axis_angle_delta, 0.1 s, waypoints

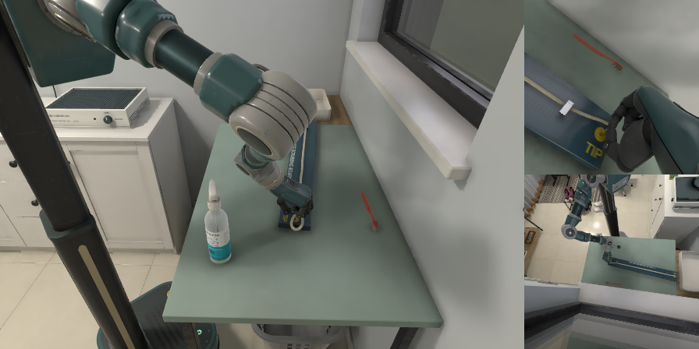R 388 -336 41, 5 -5 -100, 68 -73 7, 0, tips 17 38 107, 19 50 108, 7 45 64, -10 42 57, -22 41 52. Base. Camera -97 -766 638, 52 62 -58, 76 -64 -1

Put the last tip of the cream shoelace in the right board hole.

position: -0.1 0.1 -0.7; rotation: 0.02 0.02 1.00 0.5; gripper: 0.1; thumb: 0.1 0.5 -0.2; index: 0.1 -0.5 -0.3; middle: 0.0 -0.1 0.1; ring: 0.0 0.0 0.0; little: 0.1 -0.1 0.1
base: 0.1 0.1 0.0
